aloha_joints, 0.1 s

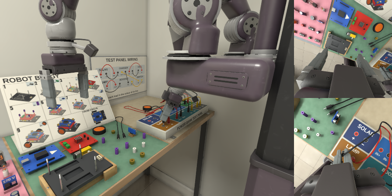R joints -48 32 56 106 1 -37 0, 259 33 82, 26 29 -92, 74 -67 0, 11. L joints 40 4 51 96 0 29 -23, 309 401 233, 1 0 -100, 30 -95 0, 94. Torso joints 832. Base. Camera -158 550 358, 68 -68 -27, -70 -71 1
[0.707, 0.073, 0.883, 1.672, 0.005, 0.505, -0.406, 1.00, -0.846, 0.559, 0.982, 1.853, 0.010, -0.650, 0.004, 0.11, 0.832, 0.000, 0.000, 0.000]

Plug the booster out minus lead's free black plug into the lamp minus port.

[0.707, 0.074, 0.883, 1.672, 0.005, 0.505, -0.405, 1.00, -0.844, 0.567, 0.987, 1.845, 0.006, -0.662, 0.004, 0.02, 0.832, 0.000, 0.000, 0.000]
